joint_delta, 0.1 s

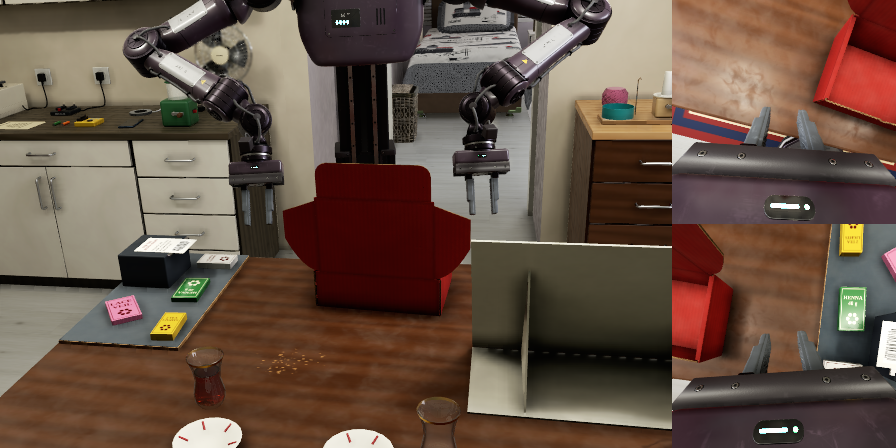R joints 11 67 -49 123 -38 -51 105, 386 -239 144, 44 1 -90, 0 -100 -1, 34. L joints 30 69 -70 123 -36 -49 111, 387 231 145, 44 0 -90, -1 -100 0, 34. Torso joints 852. Base. Camera 1789 -36 658, -93 -3 -35, -1 100 -5

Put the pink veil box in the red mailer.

R501496500501496494502500 L499504499499506505496500 B499478523
